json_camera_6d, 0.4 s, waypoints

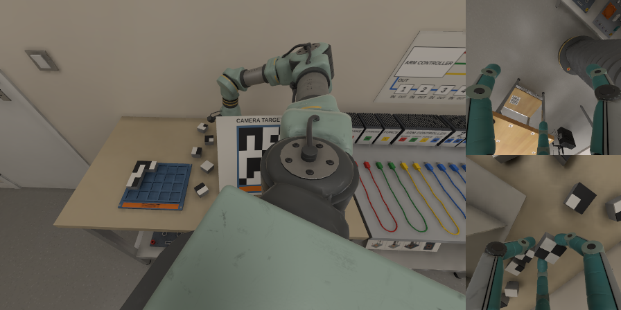R -10 -98 847, 0 64 77, -7 -77 64, 39, tips 0 -24 145, 27 14 146, -25 12 146. L -473 365 37, 0 64 77, 48 -68 56, 142, tips 0 82 147, 71 -41 147, -71 -41 147. Base. Head -62 50. Camera 670, 0 -64 -77
{"right": {"position": [-0.010, -0.098, 0.847], "rotation": [-0.998, 0.051, -0.048, -0.069, -0.765, 0.640], "gripper": 0.039, "thumb": [0.000, -0.024, 0.145], "index": [0.027, 0.014, 0.146], "middle": [-0.025, 0.012, 0.146]}, "left": {"position": [-0.473, 0.365, 0.037], "rotation": [-0.879, -0.366, 0.306, 0.477, -0.675, 0.563], "gripper": 0.142, "thumb": [0.000, 0.082, 0.147], "index": [0.071, -0.041, 0.147], "middle": [-0.071, -0.041, 0.147]}, "base": [0.000, 0.000, 0.000], "head": [-1.074, 0.874]}

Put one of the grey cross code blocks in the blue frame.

{"right": {"position": [-0.135, -0.059, 0.788], "rotation": [-1.000, 0.019, -0.020, -0.028, -0.765, 0.643], "gripper": 0.024, "thumb": [0.000, -0.023, 0.145], "index": [0.021, 0.012, 0.145], "middle": [-0.019, 0.011, 0.145]}, "left": {"position": [-0.473, 0.365, 0.036], "rotation": [-0.879, -0.367, 0.305, 0.477, -0.676, 0.562], "gripper": 0.142, "thumb": [0.000, 0.082, 0.147], "index": [0.071, -0.041, 0.147], "middle": [-0.071, -0.041, 0.147]}, "base": [0.000, 0.000, 0.000], "head": [-1.073, 0.874]}
